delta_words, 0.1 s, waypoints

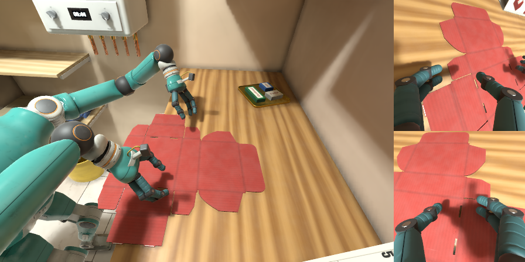R -94 440 292, 62 78 13, 13 6 -99, 64, tips 0 -41 146, 12 40 146, -12 40 146. L -32 425 581, 38 75 -54, -41 -39 -82, 64, tips 0 41 146, 12 -40 146, -12 -40 146. Base. Camera 492, 1 66 75, 100 -1 0

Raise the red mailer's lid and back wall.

R left 30 down 1 away 40 tipnear 2 ccw 9 tipright 4 close 1t500501500i500500500m500499501 L right 27 up 13 away 12 tipnear 16 ccw 3 tipleft 8 open 1t500500500i500500501m500500500 B500500499
